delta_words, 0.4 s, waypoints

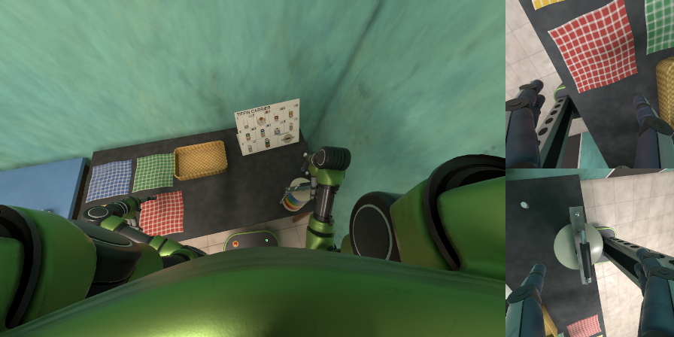R 243 684 265, 3 97 -24, 13 -24 -96, 126, tips 0 -75 146, 12 74 147, -12 74 147. L -497 798 153, 0 100 0, 24 0 97, 126, tips 0 75 145, 12 -74 147, -12 -74 147. Base. Camera 1023, 0 90 43, 100 0 0

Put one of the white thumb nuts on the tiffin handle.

R up 6 near 1t500502500i500499500m500499500 L up 4 B500500500
